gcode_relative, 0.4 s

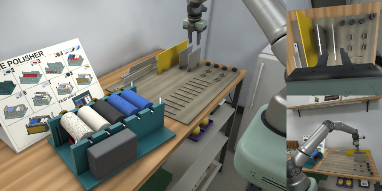R 583 -424 991, 0 -20 -98, -100 0 0, 36. Base. Camera 38 723 1408, 52 -68 -52, -79 -61 0

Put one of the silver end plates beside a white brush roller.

G91 G1 X-0.3 Y-20.1 Z-10.1 A10.0 B-0.3 C-0.1 S35.8
